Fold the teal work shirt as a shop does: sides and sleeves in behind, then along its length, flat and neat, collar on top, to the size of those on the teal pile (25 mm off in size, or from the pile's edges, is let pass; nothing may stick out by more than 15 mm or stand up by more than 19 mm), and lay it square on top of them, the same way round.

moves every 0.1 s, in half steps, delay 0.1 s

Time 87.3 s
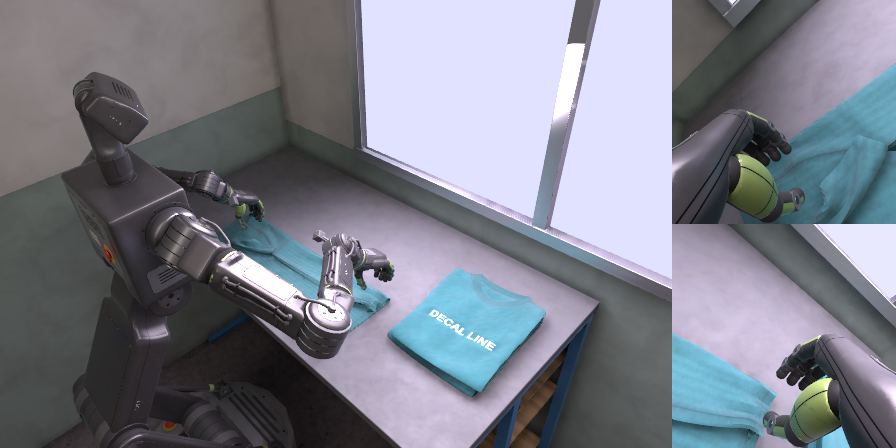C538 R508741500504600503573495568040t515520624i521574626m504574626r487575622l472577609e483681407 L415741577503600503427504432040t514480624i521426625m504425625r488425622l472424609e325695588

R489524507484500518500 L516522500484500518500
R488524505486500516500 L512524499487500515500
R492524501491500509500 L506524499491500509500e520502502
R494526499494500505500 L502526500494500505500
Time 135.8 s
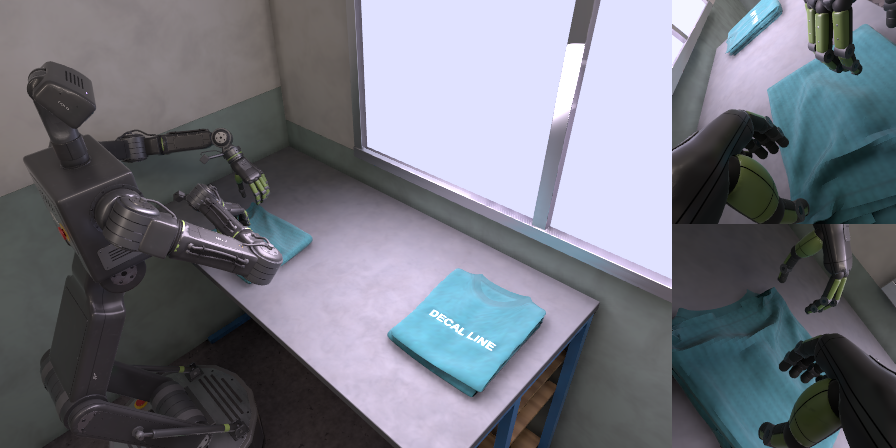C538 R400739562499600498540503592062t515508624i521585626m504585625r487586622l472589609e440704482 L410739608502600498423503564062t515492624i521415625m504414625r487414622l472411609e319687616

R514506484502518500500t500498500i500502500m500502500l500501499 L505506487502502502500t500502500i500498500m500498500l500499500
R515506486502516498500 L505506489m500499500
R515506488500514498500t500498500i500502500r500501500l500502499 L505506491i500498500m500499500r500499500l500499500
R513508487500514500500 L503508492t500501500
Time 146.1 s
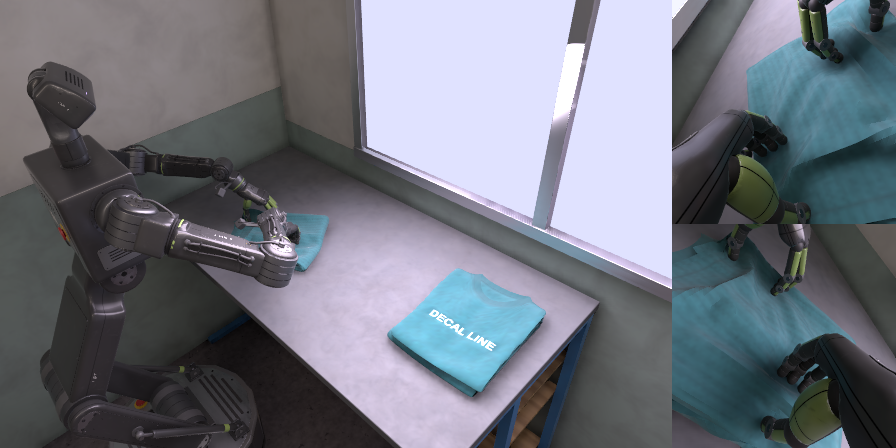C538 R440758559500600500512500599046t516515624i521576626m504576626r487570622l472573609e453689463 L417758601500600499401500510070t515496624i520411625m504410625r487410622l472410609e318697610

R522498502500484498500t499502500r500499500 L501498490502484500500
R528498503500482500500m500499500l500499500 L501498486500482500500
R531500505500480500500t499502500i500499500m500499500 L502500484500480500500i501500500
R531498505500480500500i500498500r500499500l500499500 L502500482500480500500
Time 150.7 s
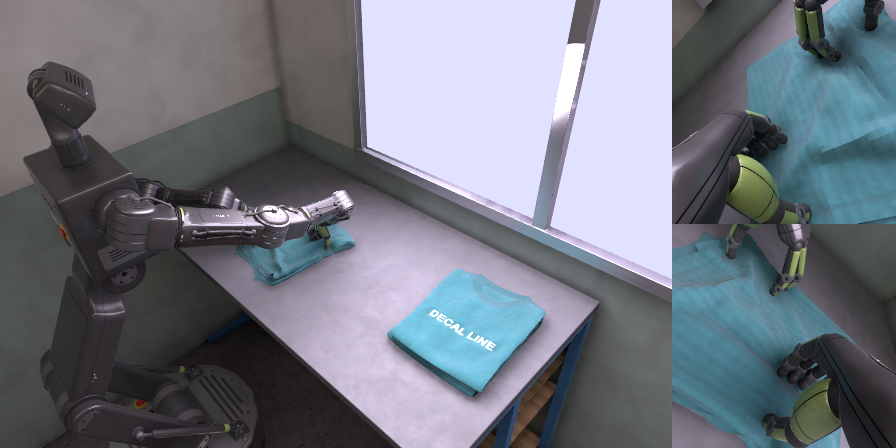C538 R470758566500600500434500575046t515517624i521577625m504577625r487576622l472578610e446685495 L422758577500600500427500432072t515496625i521409625m504409625r487410622l473412609e332717587

Ri500502501m500501501 Lm500500501
Rt500494500i500503501m500502501r500504500l500504500 Li500501501
Ri500501500
Rt500495500i500502500m500503500r500503500l501504500 Lm500499500l499496499
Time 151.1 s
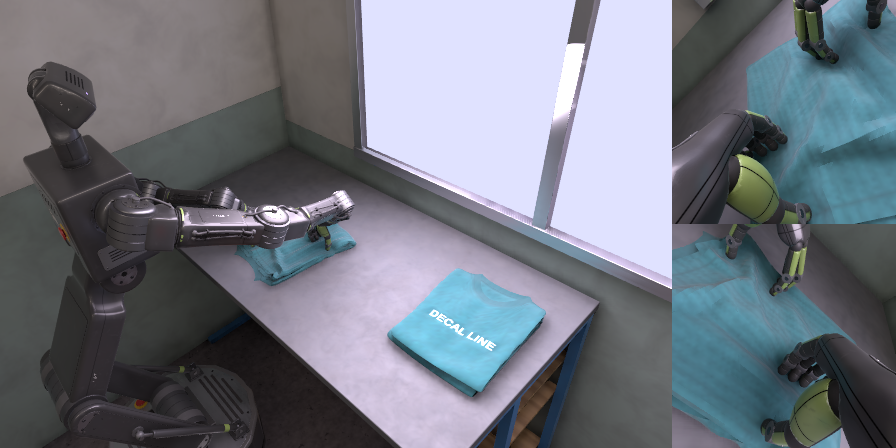C538 R470758566500600500434500575054t515511624i521580626m504580625r487580622l472582610e446685495 L422758577500600500427500432072t515496625i521410626m504410626r487410622l473412609e332717587

Rt500496500i500502500m500504500r500502500
Rt500496500i500503500m500504500r500503500l500502500
Rt500496500i500504500m500503500r500503500l500502500
Rt500496500m500502500r500503500l500502500
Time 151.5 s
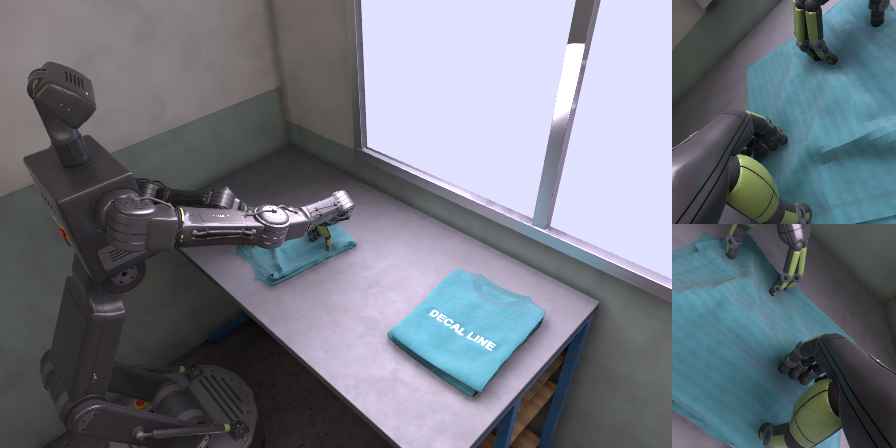C538 R470758566500600500434500575061t515508624i521582625m504584625r487583622l472586610e446685495 L422758577500600500427500432072t515496625i521410626m504409626r487410622l472408608e332717587

Rt500496500i500504500m500503500r500503500l500503500 Li500500499m500499499
Rt499496500m500503500r500503500l500503499
Rt499495500i500504500m500504500r500504500l500503499
hold
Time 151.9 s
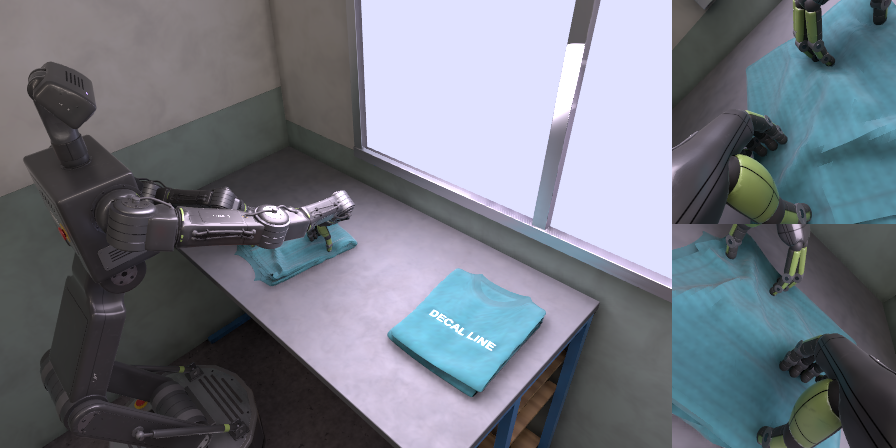C538 R470758566500600500434500575068t515504624i521586625m504587625r487587622l473588610e446685495 L422758577500600500427500432072t515497625i521410625m504409625r487410622l472408608e332717587

hold
Rt500497500i500503500m500503500r500502500l500504499 Lm500500501
Rt500498500i500504500
Ri500503500
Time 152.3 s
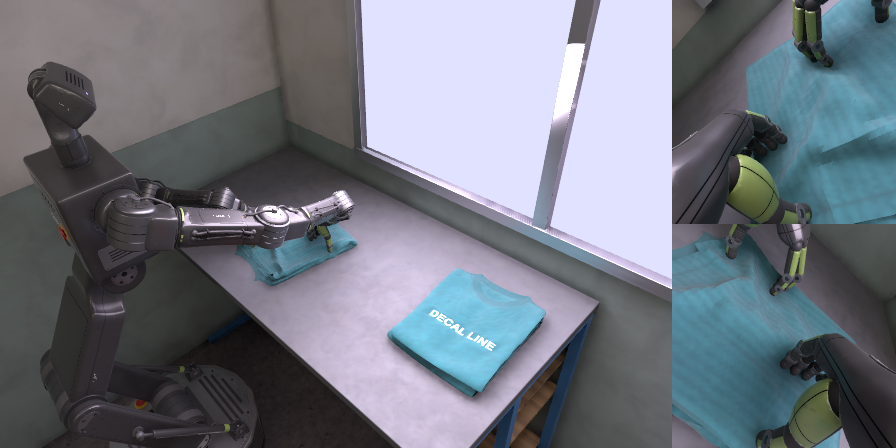C538 R470758566500600500434500575074t515501624i521590626m504590625r487590622l473591609e446685495 L422758577500600500427500432072t515496625i521410625m504409625r487410622l472408608e332717587

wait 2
Rt500505501i500499500m500499500r500495500l500496501
Rt500510501i500496500m500497500
Rt500512500i500495500 Li501501501
R496498498i500496500m500497500l500498500
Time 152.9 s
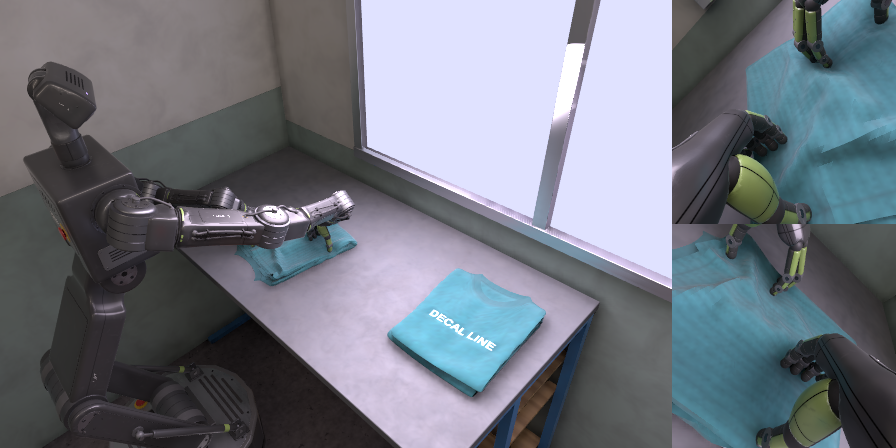C538 R470758566500600500434500575071t515504625i521590626m504590625r487587622l473589609e446685495 L422758577500600500427500432072t515496625i521410625m504410625r487410622l472408608e332717587

Ri500497500m500497500r500497500l500497500
R496496498i500496500m500495500r500494500l500495500 L498496500
R498488498r500494500l500495500 L498490500
R498478498m500496500r500495500l500495500 L498482500
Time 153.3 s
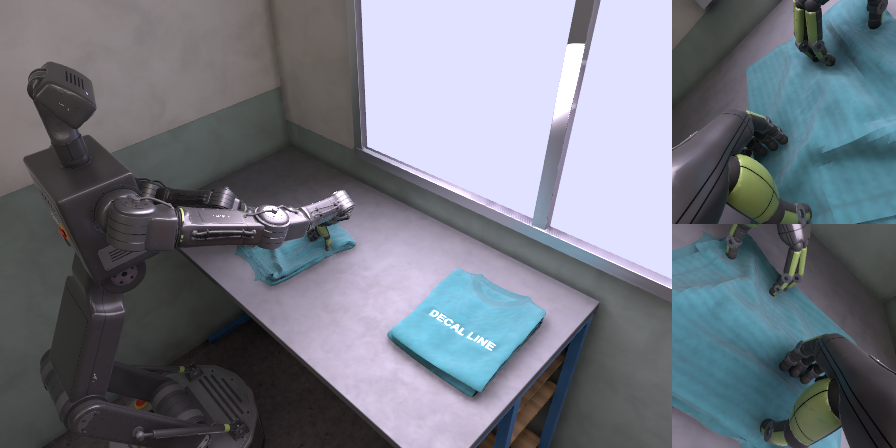C538 R470758566500600500434500575058t515512624i521585626m504586625r487583622l473585609e446685494 L422757577500600500427500432072t515497625i521410626m504410625r487410622l472408608e332717587

R498466498i500498500r500496500l500496500 L498472498
R498460498t500491500i500507500m500507500r500511500l500508500 L498464498i499500500e511488513
R498458498t500490500i500508500m500509500r500513500l500513499e515476488 L498462498
R496470498 L498472500
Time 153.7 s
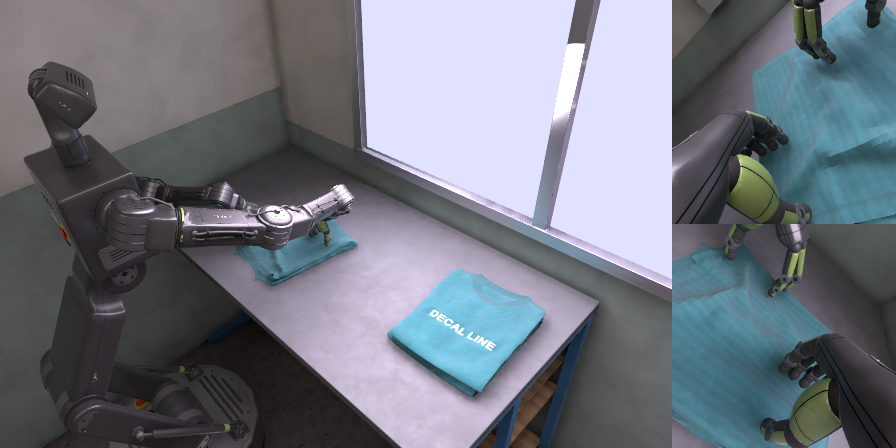C538 R470752566500600500434500575058t515511625i521584626m504584625r487581622l472582610e449683491 L422752577500600500427500432072t515497625i522410626m504409626r487410622l472408608e333715589

R498484498 L500486500
hold
hold
hold
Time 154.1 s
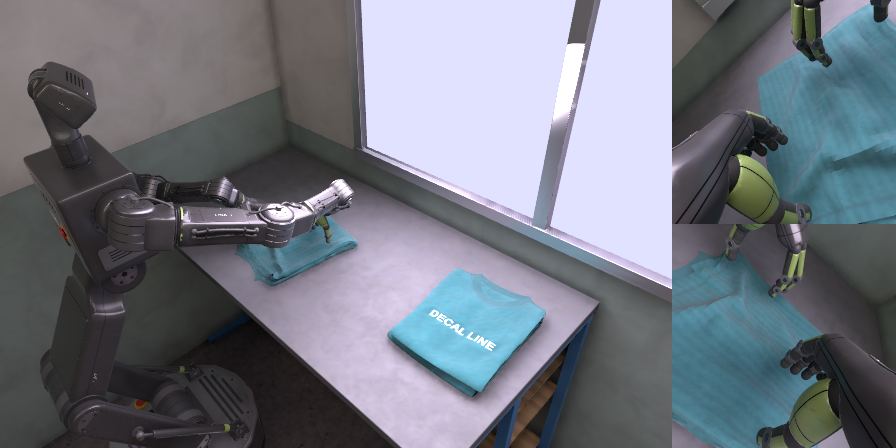C538 R470749566500600500434500575073t515503624i521590626m504591625r487591622l473593608e451680489 L422749577500600500427500432072t515497625i521410626m504409626r487410622l472408608e334714590

B494494502
B485482505
B475471509
B471466510
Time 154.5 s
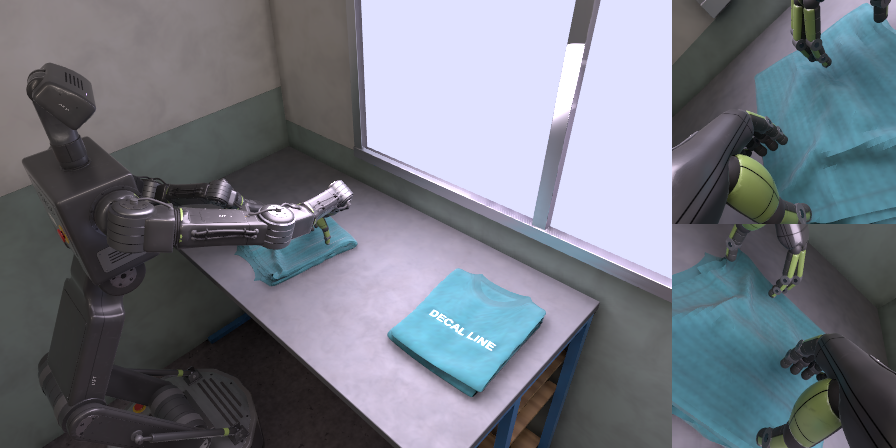C538 R469749563500600499433500574073t515503624i521590626m504591625r487591622l473593608e451680485 L421749573500600499428500431072t515497625i521410626m504409626r487410622l472408608e333714585

B472468509
B479476507
B490489504
hold
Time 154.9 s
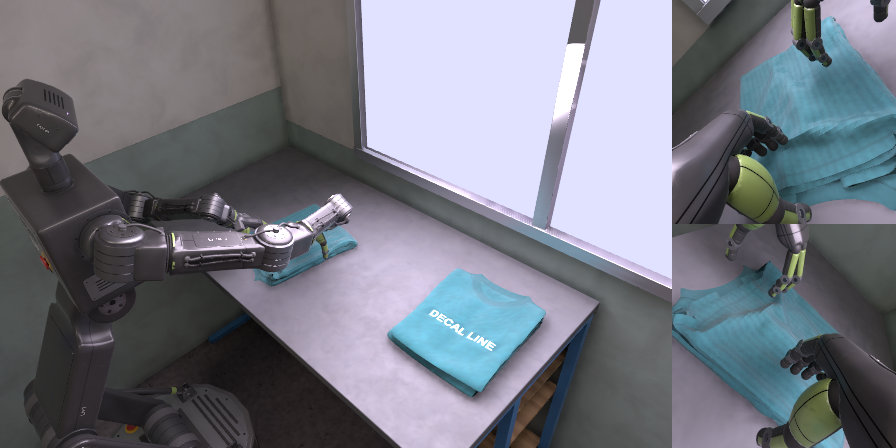C538 R468748546500600501431499573073t515503624i521590626m504591625r487591622l473593608e451680471 L419748555500600501429501429072t515497625i521410626m504409626r487410622l472408608e331714567

hold
hold
hold
hold
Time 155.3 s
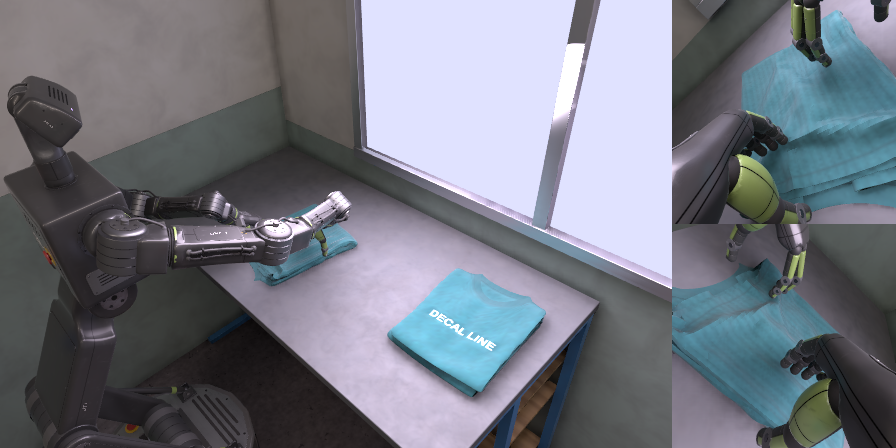C538 R467749550500600500431500572073t515503624i521590626m504591625r487591622l473593608e451680472 L419749559500600499429500429072t515497625i521410626m504409626r487410622l472408608e330714567

hold
hold
hold
hold
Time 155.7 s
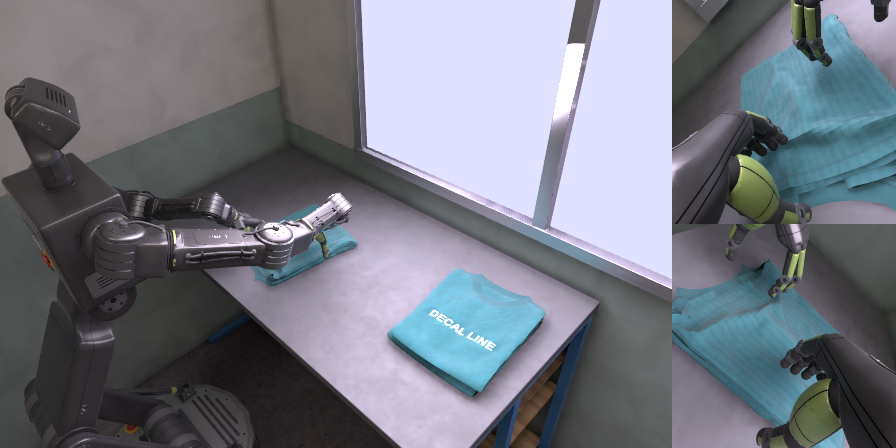C538 R468749548500600500431500573073t515503624i521590626m504591625r487591622l473593608e451680471 L419749557500600500429500429072t515497625i521410626m504409626r487410622l472408608e331714567

R494496497500504500500t500505500i500496500m500495500r500495500l500496501 L496498500t500496500i500502500m500505500r500504500l500504501
R491496493500510500500l500495501 L494496501l500505501
R489496489500514502500t500505500i500496500m500495500r500495500l500495501 L490496501500502498500t500496500i500502500m500505500r500504500l500505501
R483496490500518502500t500504500i500496500m500496500r500496500l499499499 L488496503t500496500i500502500m500504500r500504500l500503500
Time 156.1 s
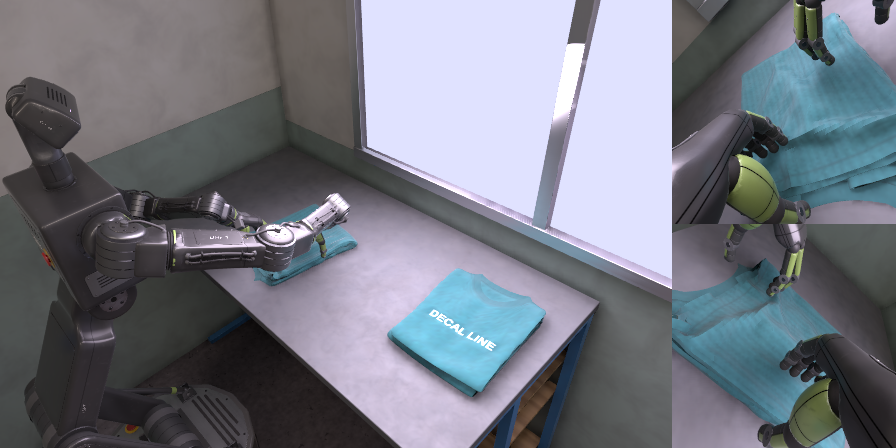C538 R467749548500600500435500576065t515507624i521587626m504587625r487587622l473585610e452680468 L419749557501600500429500429065t515493625i521412626m504414626r487413622l472412609e330714567

R481496488500524502500t500505500i500498500m500499500l499501499 L486498505500502498500t500496500i500502500
R478494486500528502500t501515499i500493500m500496500r500498500l499502498 L487498507500502496500i500503500m500502500l500501500
R476494486500530504500t500504500i500498500m500498500 L485496508500504496500r500501500
R475496487502530504500t500510499i500493500m500494500r500498500l499501498 L485496508500504496500t500498500i500503500m500502500r500502500l500501500
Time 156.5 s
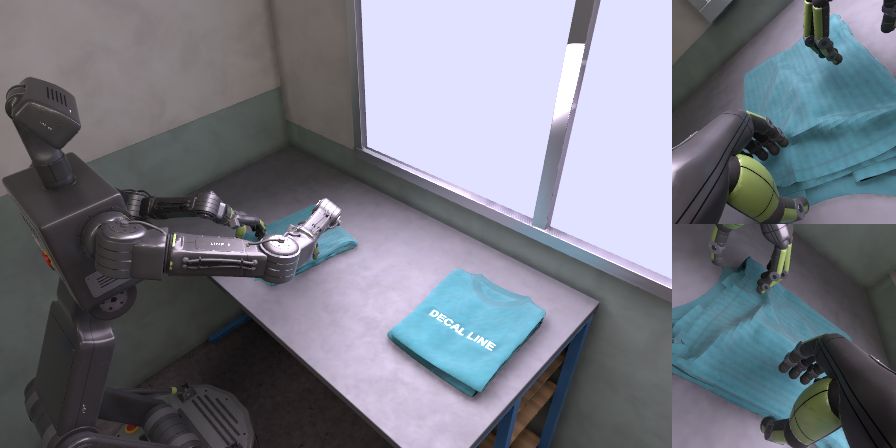C538 R462748545498600500450499587050t516517624i521581626m504583625r487584622l473583610e455681458 L416748559503600499428502431059t515489625i521415626m504417626r487416622l472415609e327714568

R475496487502530504500t499494500i500501500m500499500 L485496508500502496500i500503500
R476494484500530504500t500495500i500501500l500499500e510484465 L485496508500502496500i500503500l500501500
R476494486500530504500i500502500m500501500e511476473 L485496508t500494499m500502499l500501500
R476496486502530504500i500499500m500499500r500499500e507484473 L485496508500502496500t500499500i500502500m500501500r500501500l500501500
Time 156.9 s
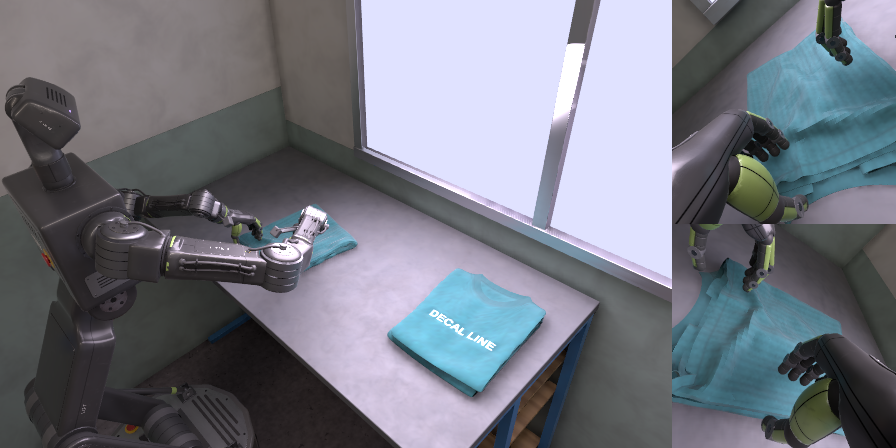C538 R457748542496600502472497596052t515514624i521581626m504581625r487582622l472584609e458678449 L413748560505600499426503432054t515488624i521418626m504419626r487418622l472416609e322714570

R474496485502530504500i500499500m500499500l500499500 L487496507500504496500t500495500i500503500m500502500l500501500
R474496485502530502500t500501500r500498500l500499500 L485496508t499500500i500500499m499500500r500502500l500501500
R475494487500530502500i500499500m500499500l500499500 L484496506498502496500t500501500i500501500m500501500
R474496485500530504500r500498500l500499500 L484498506498504496500t500501500i500501500m500501500l500501500
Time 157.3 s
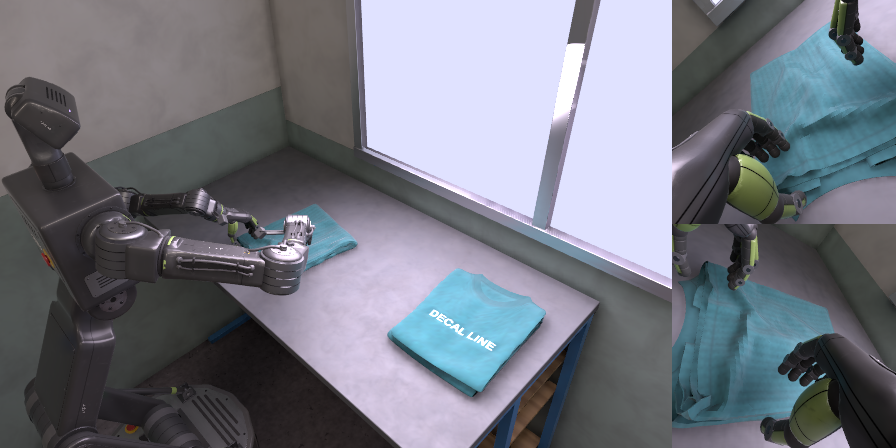C538 R452747539495600504494495600052t515514624i521580626m504580625r487581622l472582609e459675443 L411747562508600499425505434049t515484624i521420625m504420625r488420622l472418609e317714572

R476496484502530504500t500505500i500497500m500498500 L485498508500504496500l500501500
R475496487502530504500t499500500i500499500m500499500l500499500 L485496508r500501500l500501500
R476496486502530504500t500505500i500497500m500498500l500499500 L485496508500502498500i500501500m500501500l500501500
R476496486502530502500t500501500i500499500m500499500r500499500l500498500 L487496507500504496500r500502500l500501500
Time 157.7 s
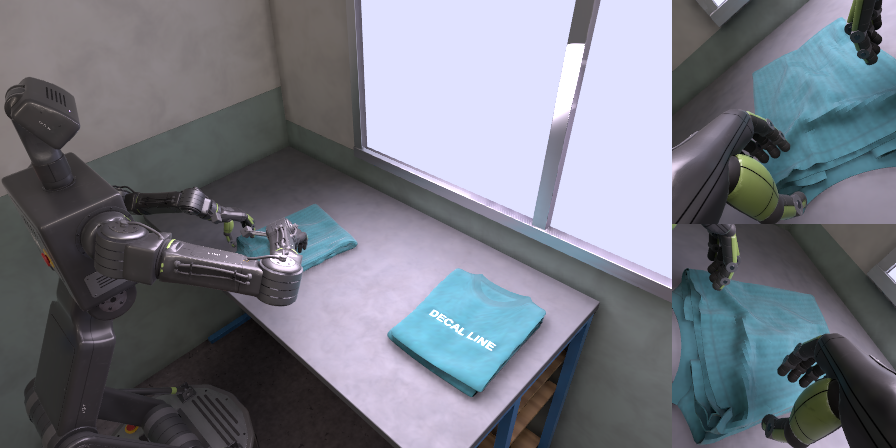C538 R447747536493600507517494598048t515516624i521578626m504579625r487579622l472581609e459677437 L408747564510599498424506436049t515485624i521421626m504421625r488420622l472419609e312713573

R476496484502532502500t500499500 L485496508t500495500i500503500m500502500l500501500
R476496484504532502500t500499500m500499500r500498500e491524487 L484496506498502496500t500499500i500501500m500501500l500502500
R476496484504530502500 L485496508498502496500t500495500i500504500m500502500
R475496487502530502500i500499500l500499500 L485496508500504496500t500499500i500502500m500501500r500501500
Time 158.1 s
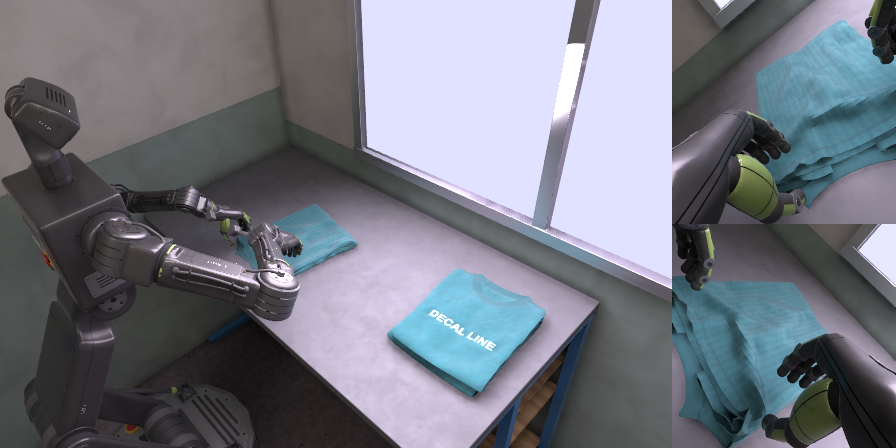C538 R442746533494599511539492592046t515517624i521577626m504577625r487578622l472580609e456683433 L405747565512599497422508437045t515483624i521423626m504423625r488422622l472420609e308712575

R475498487502530502500t500505500i500496500m500499500r500499500 L487496507t499500500i501500500
R476498486502528502500t500501500i500499500r500499500l500499500 L487496507500502498500t500501500i500499500m500501500r500502500l500501500
R481496488502526502500m500499500l500499500 L486496505500502496500
R483496490502520500500t500499500 L488498503
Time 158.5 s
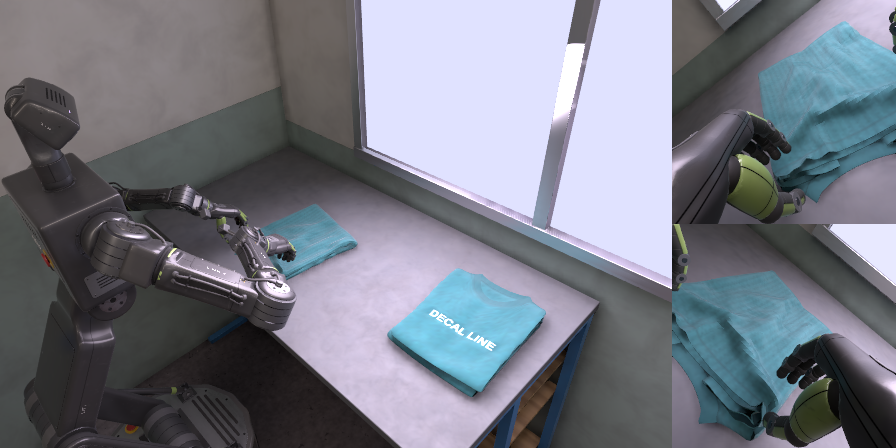C538 R438746530496599514559491580042t515519624i521575626m504576625r487577622l472579609e454689432 L402746567515599496421509439043t515482624i521424626m504424625r488423622l472421609e303711576

R485496491502514500500 L492498503500502498500
R489498493502512500500 L494498503
hold
hold
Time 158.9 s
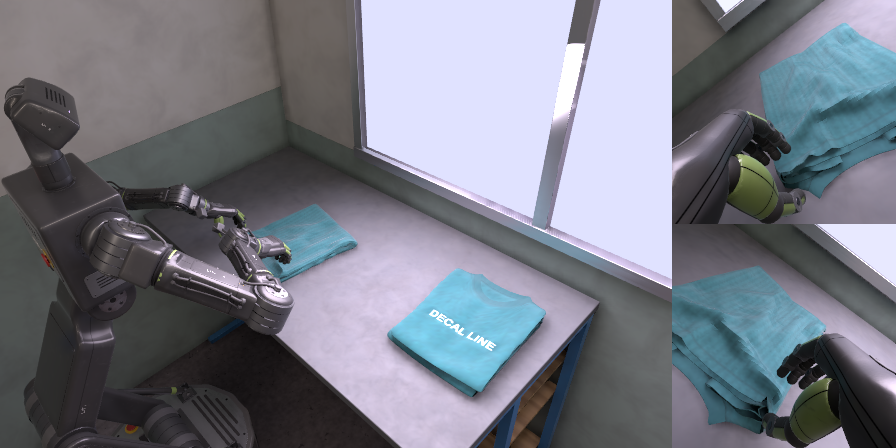C538 R435746529498599516567490573043t515518624i521576626m504576625r487576622l472578609e452693433 L401746568516599496421510440042t515482624i521424626m504425625r488424622l472422609e300710577

R498498498
hold
R498498500 L500496500
R502498504498500500500 L506496503498502500500
R509498507 L513498509498504502500e515490511
R515498513496498502500 L522498516498504504500
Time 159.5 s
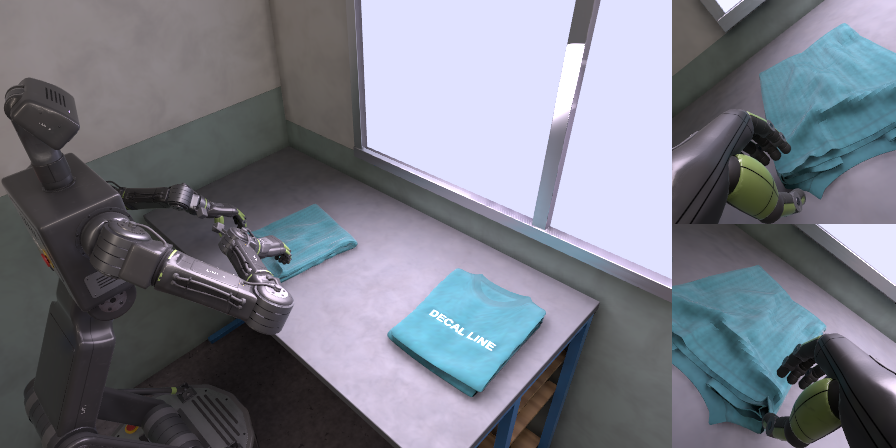C538 R435746529497599516567490573043t515518624i521576626m504576625r487576622l472578609e452693433 L402746568516599495420510440042t515482624i521424626m504425625r488424622l472422609e301709577

R522498516494498503500 L528498519498504504500
R526498521494500503500 L534498523498506504500
R527498523494500503500 L537496526499508506500
R526498521496498502500e507486525 L537496524499508506500
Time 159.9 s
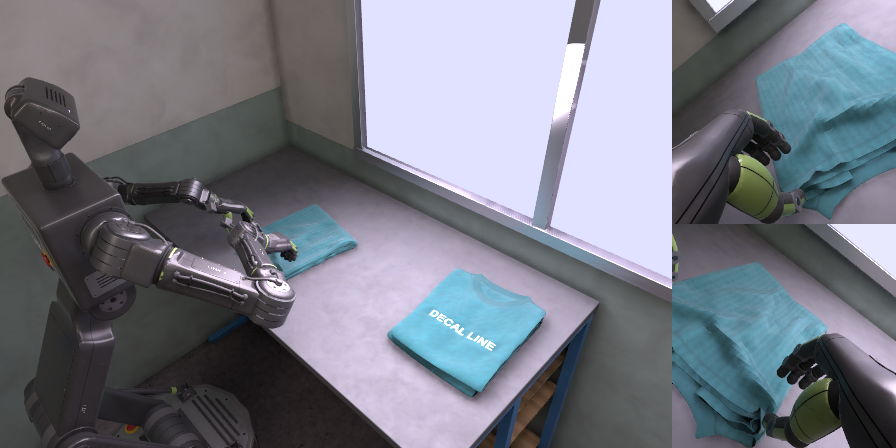C538 R440746533495599512567494574043t515518624i521576626m504576625r487576622l472578609e453691437 L408746573512599494418506443042t515482624i521424626m504425625r488424622l472422609e307707579

R526500519496498502500 L534498523498508504500
R524498518496500502500 L530498521498508504500
R520498516496500500500 L528498521500506504500
R516500516498500500500 L524500518500506502500
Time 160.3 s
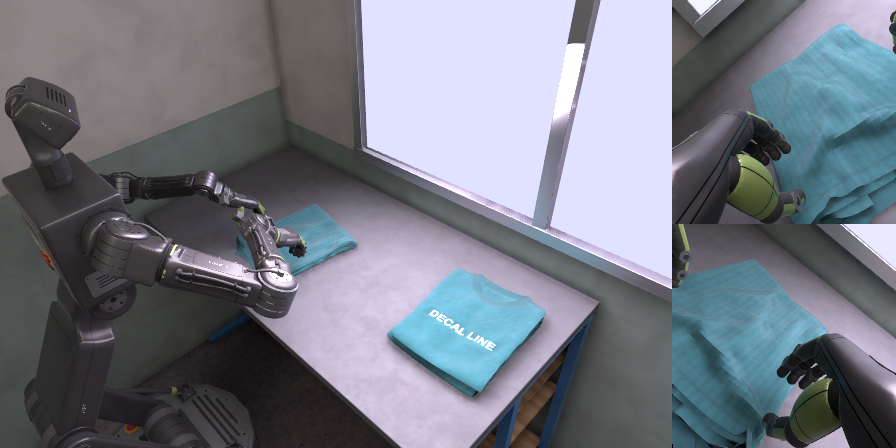C538 R446746537493599508567498575043t515518624i521576626m504576625r487576622l472578609e454689441 L416746578506599492414501449042t515482624i521424626m504425625r488424622l472422609e315705581

R513502513498500500500 L520502514
R511504511 L517504512500504500500
R511510509 L515508511500504500500
R509522507 L513520509500504500500
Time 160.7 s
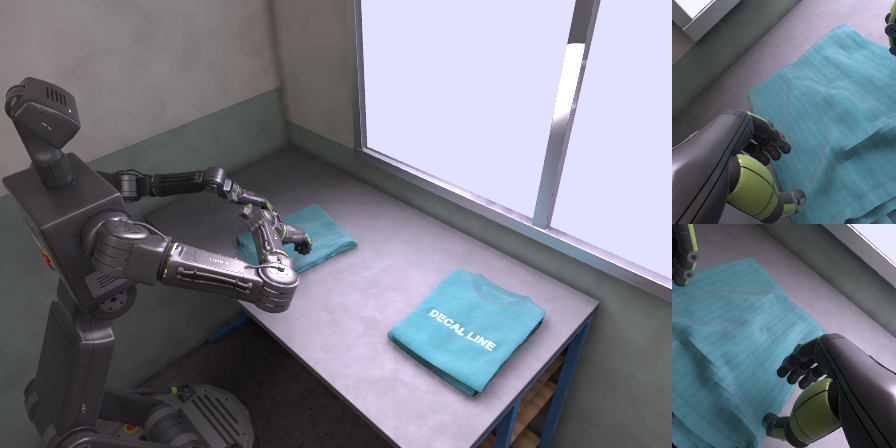C538 R449747540493600506566500575043t515518624i521576626m504576625r487576622l472578609e454689444 L421747581505600491412500452042t515482624i521424626m504425625r488424622l472422609e320704581

R507532507 L511530507
R505536506 L507532505500502498500e508504495
R502532502 L502530504e506504495
R500524500 L500524504e506504495
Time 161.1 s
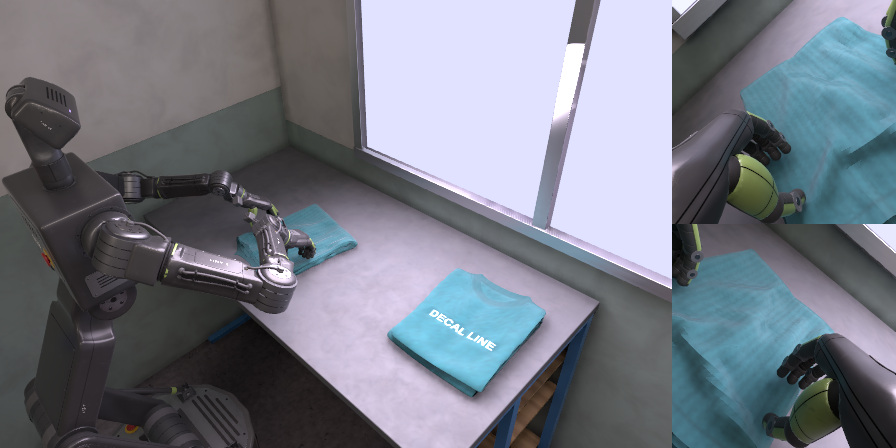C538 R451754542493600506566500575043t515518624i521576626m504576625r487576622l472578609e453691446 L423754583504599491411500454042t515482624i521424626m504425625r488424622l472422609e323704580

R500518500 L500516500
L500508498
hold
hold
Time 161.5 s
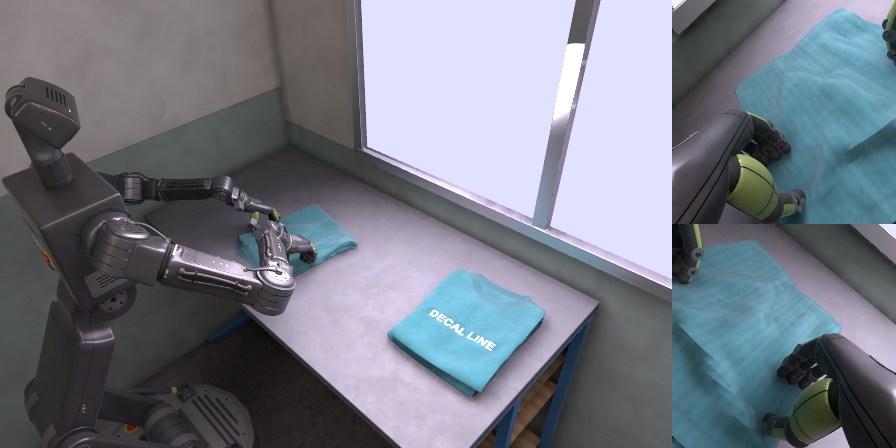C538 R452758542493600507566500575043t515518624i521576626m504575625r487576622l472578609e452693447 L424758584505599491411500454042t515482624i521424626m504425625r488424622l472422609e323705579

Li501500500r500500499
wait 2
R498500500500498500500 L498498498i500500499
R500500500500496500500 L496498496500498500500m500499500
R500498500500496500500 L493500495500496500500r500499501
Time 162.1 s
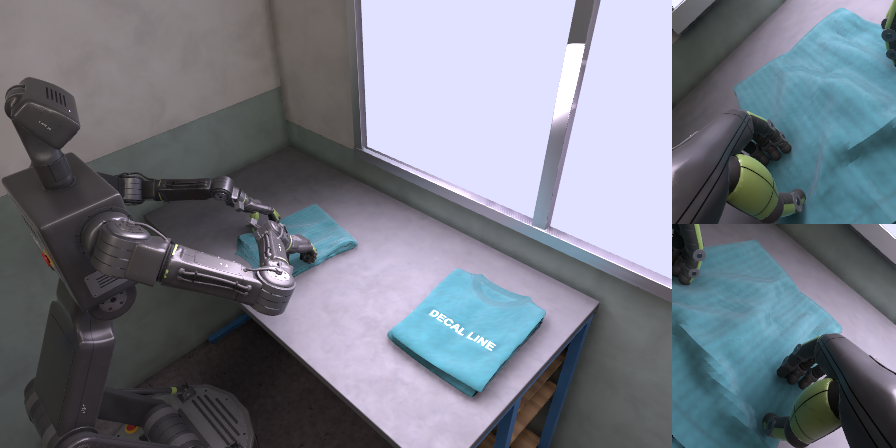C538 R452758543493600507566500575043t515518624i521576626m504575625r487576622l472578609e452693447 L424758584505599491411500454042t515482624i521424625m504425625r488424621l472422609e323705579

R500498498500494500500 L491500493500494500500
R500498500500492500500 L489498491500492500500
R502498500500492500500 L487500491500492500500
R502498500500490500500m500501501 L487500489500490500500i500501501r499501500
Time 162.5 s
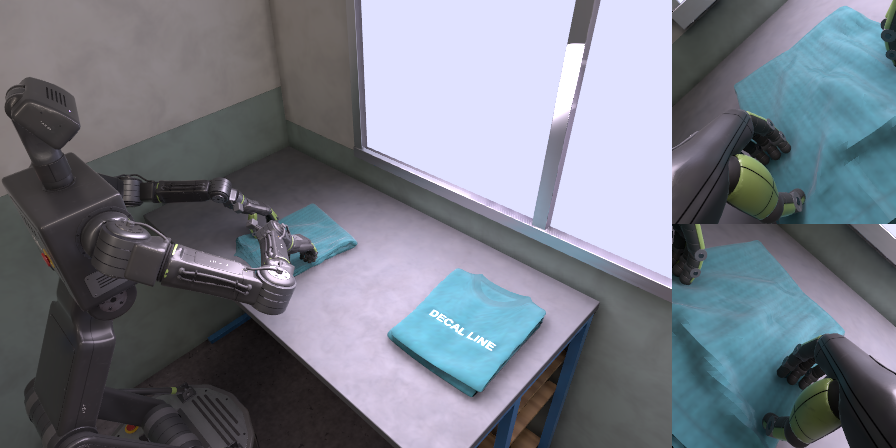C538 R452758543493600506562500579043t515518624i521576626m504575625r487576622l472578609e452692446 L422758582505599491413500450043t515482624i521424625m504424625r488423622l472422609e322706579

R500498500500490500500 L489498489500490500500
R500500500500492500500 L489500491500492502500m500501500
R502500500500494500500 L491500493500494502500r500501500
R502498500500496500500 L493500495500496500500
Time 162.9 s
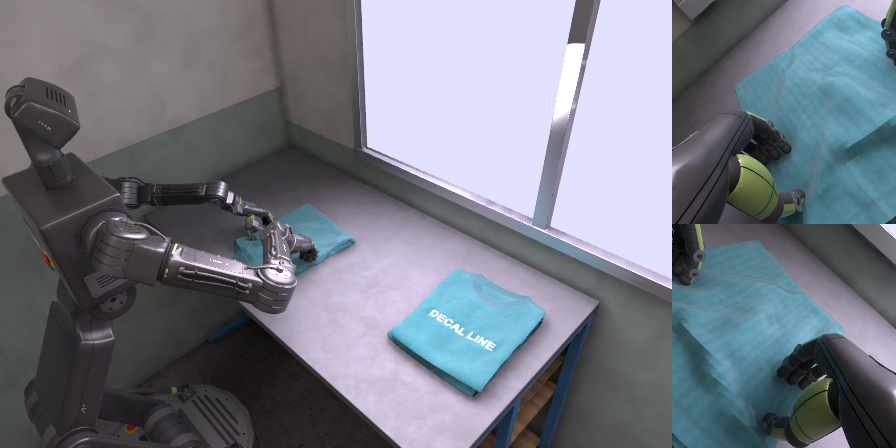C538 R453758543492600505556500583043t515518624i521576626m504575626r487576622l472578609e453691446 L420758580506600492417500444042t515482624i521424626m504424625r487423622l472422609e320708577

R500498500500496500500m500502500 L495500494500498500500r500501499
L496500496500498500500
Lr501501500
hold
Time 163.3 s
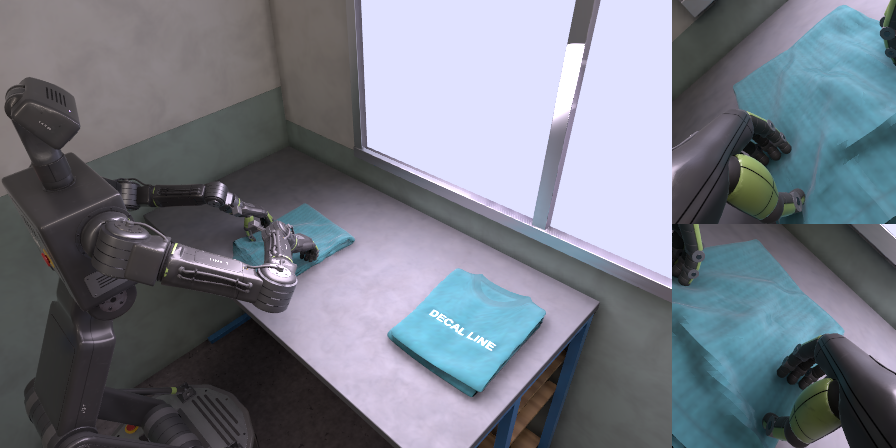C538 R453758543492600505555500584043t515518624i521576626m504576625r487576622l472578609e453691446 L419758580506600492418500442042t515482624i521425626m504424625r487424621l472422609e320709577

Rt499500501
hold
Lt500501500i499501499
B499500500
B498500500
Rt500499500 Lr499500500 B497500500
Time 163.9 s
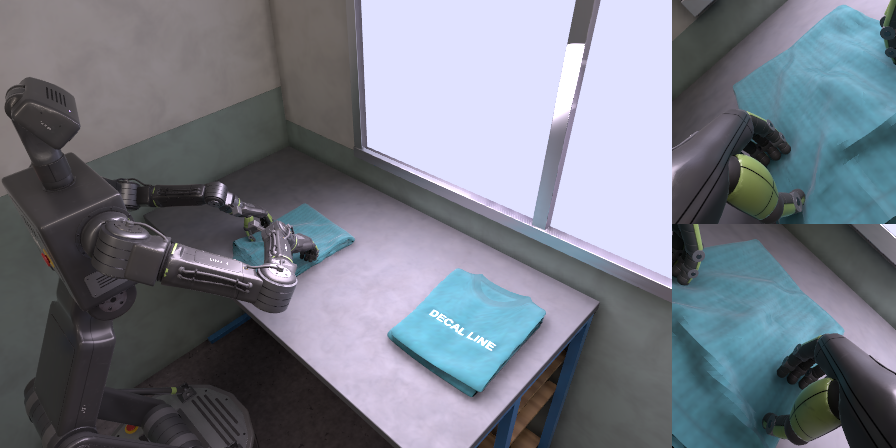C538 R453758543492600505555500584043t515518625i521576626m504576625r487576622l472578609e453691446 L419758580506600492418500442042t515482624i520425625m504424625r488424622l472422609e319709577

Rt500499499 B496500500
Li501500500 B495500500
Rm499500500 B495500500
Li501500501 B494500500
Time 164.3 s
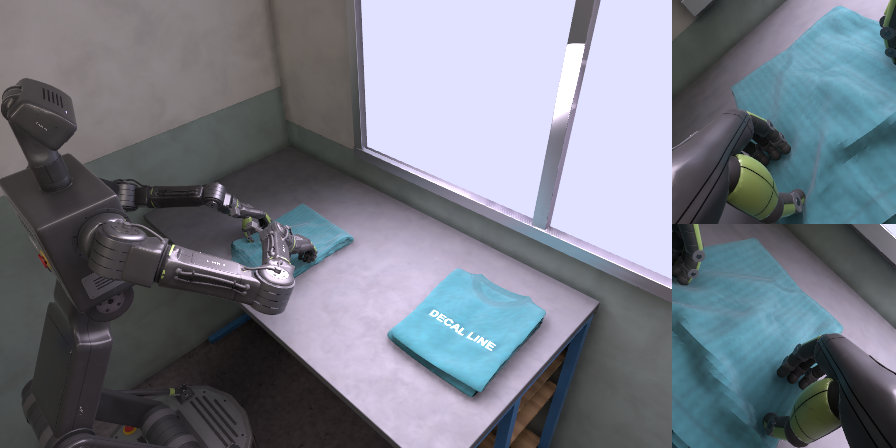C538 R451758542492600505555500584043t515518624i521576626m504577625r487576622l472578609e452691445 L418758578506600492418500442042t515482624i521425625m504424625r487424622l472422609e318709576

Rm500499500 B493500500
Lt500500501 B493500500
B493500500
B492500500
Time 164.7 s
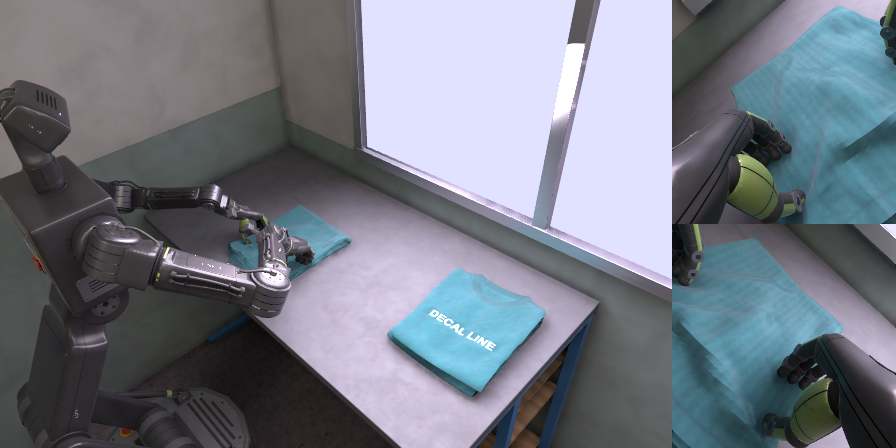C538 R449758540492600505555500584043t515518624i521576626m504576625r487576622l472578609e450691443 L416758576506600492418500442042t515482625i521425626m504424625r487424622l472422609e316709574

B491500500
Rm500499499 Lt500501500 B490500500
Lr501500500 B490500500
Lt500501499 B490500500
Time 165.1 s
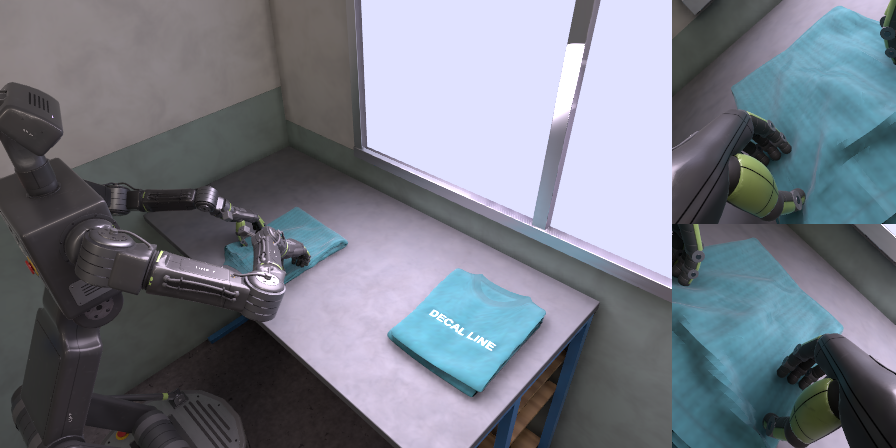C538 R446758537492600505555500584043t515518624i521576626m504576625r487576622l472578609e447691440 L413758574506600492418500442042t515482625i521425626m504424625r487424622l472422609e313709571

Rt501499500m500499500 Li500500499 B490500500
B490500500
Lm500500501 B490500500
B489500500
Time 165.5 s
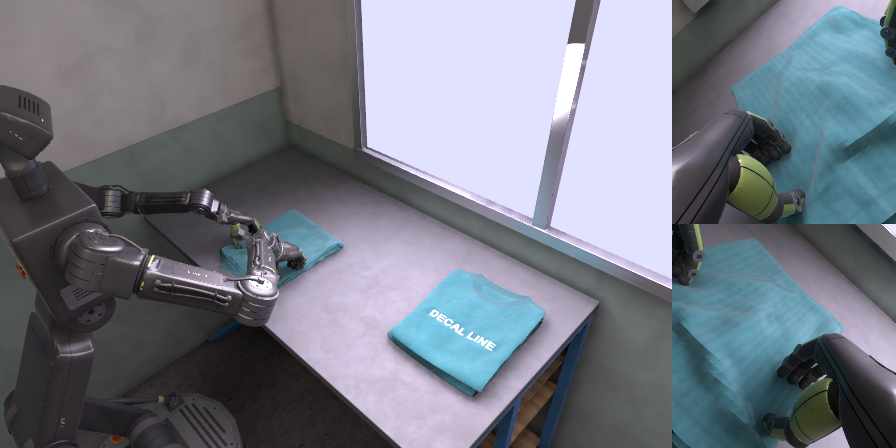C538 R443758534492600505555500584043t515518624i521576626m504575625r487576622l472578609e444691437 L409758571506600492418500442042t515482624i521425625m504424625r488424622l472422609e310709568

Rm500499501 Lr499499500 B489500500
Lm500501500 B489500500
B490500500
Rm501500500 B490500500
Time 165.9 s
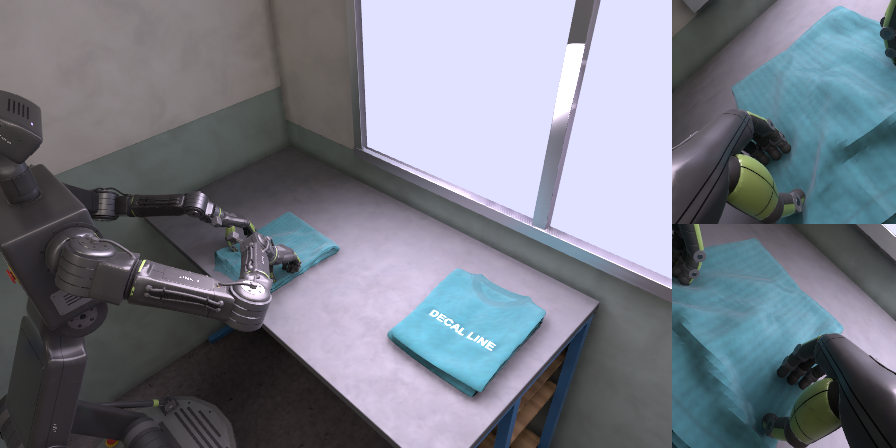C538 R439758531492600505555500584043t515518624i521576626m504575626r487576622l472578609e440691434 L406758567506600492418500442042t515482624i521424625m504424626r487423622l472422609e307709565

Lt499501500i499500501m500501499r500501500 B490500500
Rt499499501 B490500500
B490500500
B491500500
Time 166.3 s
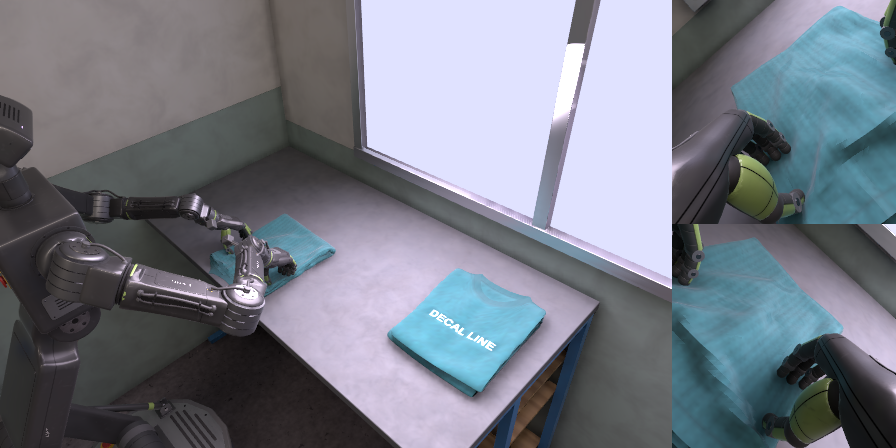C538 R436758528492600505555500584043t515518625i521576626m505575626r487576622l472578609e437691431 L403758564506600492418500442042t515482624i520424626m504425625r487424622l472422609e303709562

Rm499500500 B491500500
Rt500500499 Lt500501501i501500500 B492500500
Lm500499500 B492500500
B493500500
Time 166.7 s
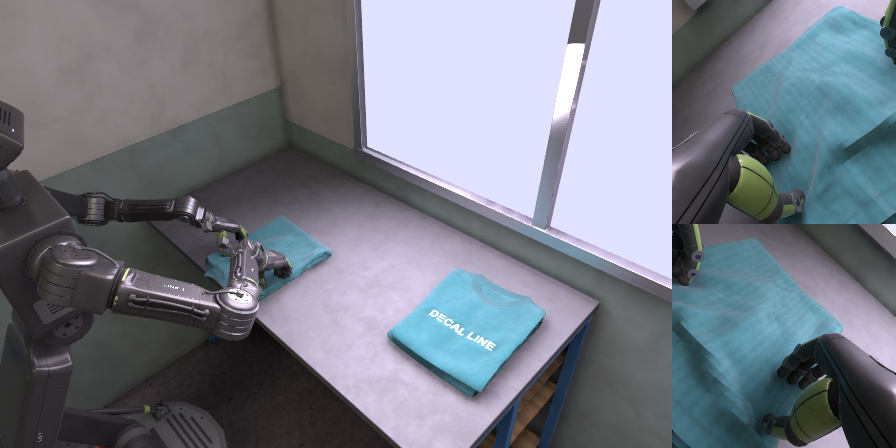C538 R434758525492600505555500584043t515518625i521576626m504575625r487576622l472578609e434691428 L400758562506600492418500442043t514482625i521424626m504425625r487424622l472422609e300709559

Lt501501500 B494500500
Lt501501500 B495500500
Li500501499 B495500500
B495500500
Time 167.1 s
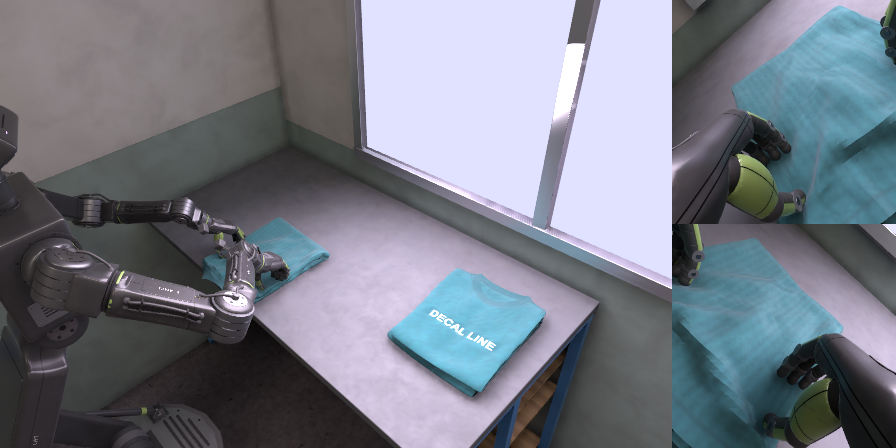C538 R432758523492600505555500584043t515518624i521576626m504576626r487576622l472578609e432691426 L398758560506600492418500442043t515482625i521424626m504424625r487424622l472422609e298709557

B496500500
Lt500500499r500501500 B497500500
Rt500499501
Rm501500499 Lm500500501
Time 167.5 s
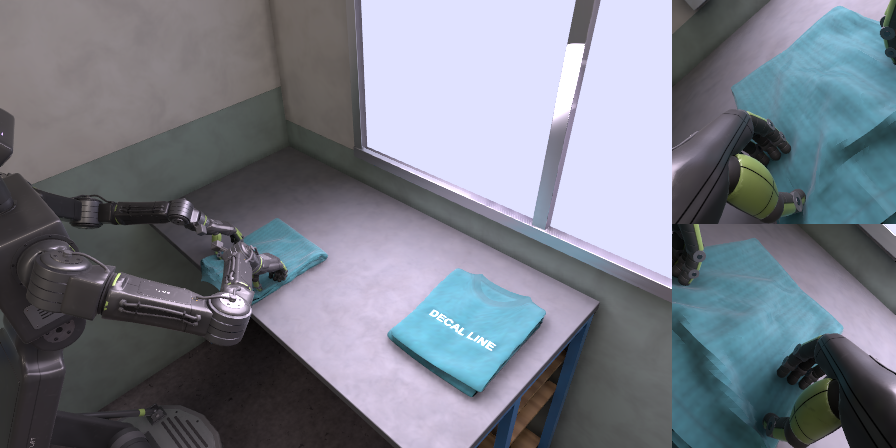C538 R430758522492600505555500584043t515518624i521576626m504576626r487576622l472578609e431691425 L397758559506600492418500442043t515482625i521425625m504424625r487424622l472422609e297709556

B499500500
Li500501501 B498500500
B496500500
B494500500
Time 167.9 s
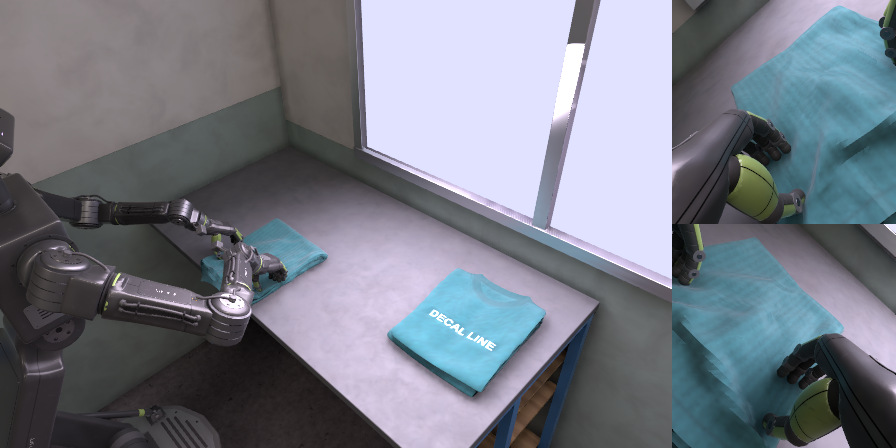C538 R430758522492600505555500584043t515518625i521576626m505576625r487576622l472578609e430691425 L397758558506600492418500442042t515482624i521424625m504425626r487424622l472422609e297709556

Rm499500501 Lt500500501 B492500500
B491500500
Lr501500500 B491500500
Rt500500499 B491500500
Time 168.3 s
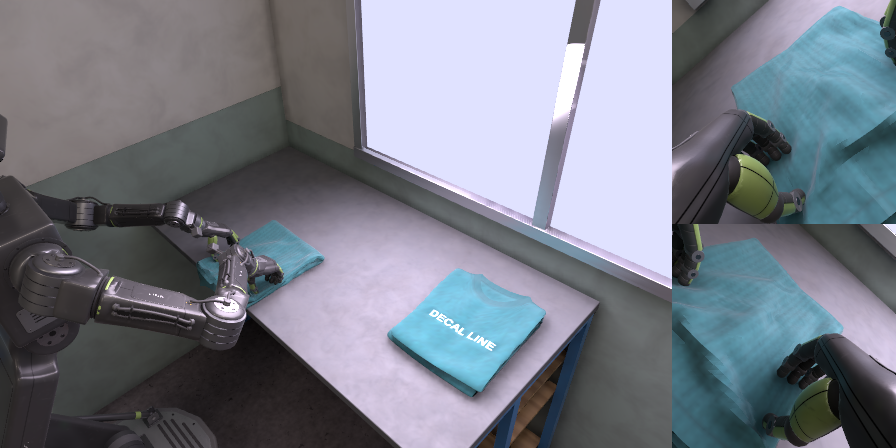C538 R427758519492600505555500584043t515518625i521576626m504576625r487576622l472578609e428691422 L394758556506600492418500442042t515482625i521425626m504425626r487424622l472422609e294709553

Li500500499m500499499 B492500500
B493500500
Lr499500500 B495500500
Lt499501500 B497500500
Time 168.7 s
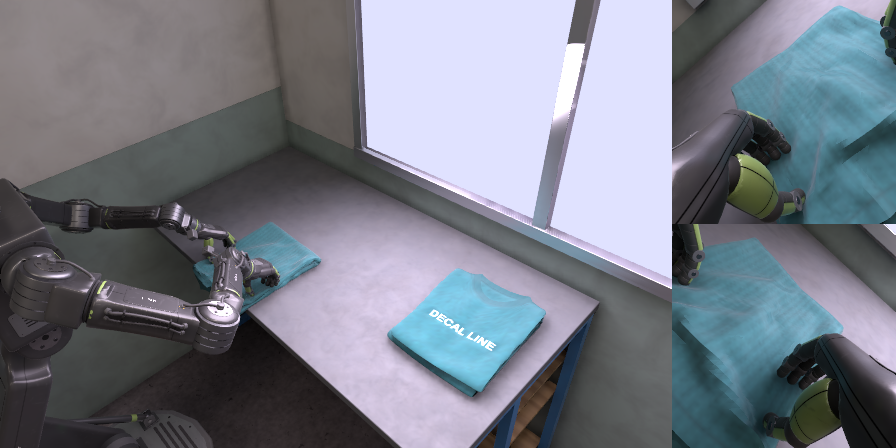C538 R425758517492600505555500584043t515518624i521576626m504576625r487576622l472578609e425691420 L391758554506600492418500442042t515482625i521424625m504424625r488424622l472422609e292709551

hold
hold
Rt500499501
Rm501499500 Lm499500501
